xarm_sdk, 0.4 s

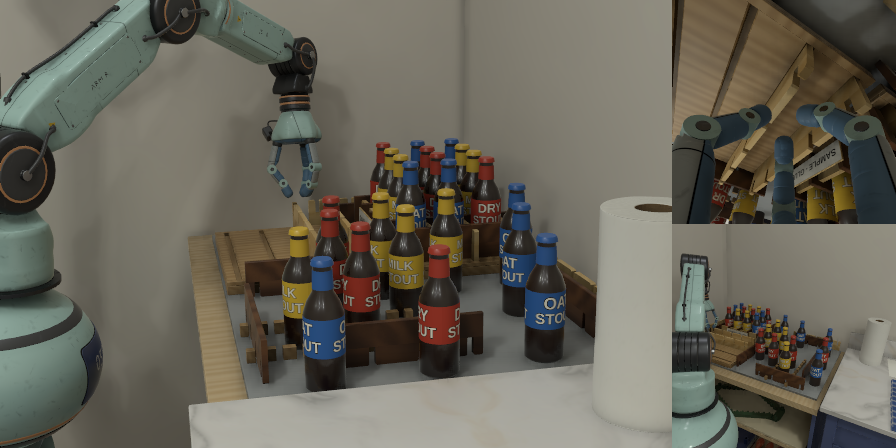R 473 375 122, -1 -22 -98, 100 1 -1, 26, tips 0 -21 147, 18 10 146, -18 10 146. Base. Camera 226 -1387 511, 17 95 -25, 98 -18 -3
arm.set_servo_cartesian([473.2, 375.2, 121.8, -179.1, 12.6, 91.0])
arm.set_gripper_position(153)
arm.move_thumb(0.0, -21.0, 146.7)
arm.move_index(18.1, 10.5, 146.5)
arm.move_middle(-17.8, 10.3, 146.3)
base.move(0.0, 0.0, 0.0)

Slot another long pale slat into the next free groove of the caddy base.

arm.set_servo_cartesian([478.2, 379.9, 154.9, -179.3, 12.4, 93.3])
arm.move_thumb(0.0, -20.7, 146.0)
arm.move_index(17.4, 10.7, 146.8)
arm.move_middle(-17.7, 10.1, 146.1)
base.move(0.1, 0.1, 0.0)
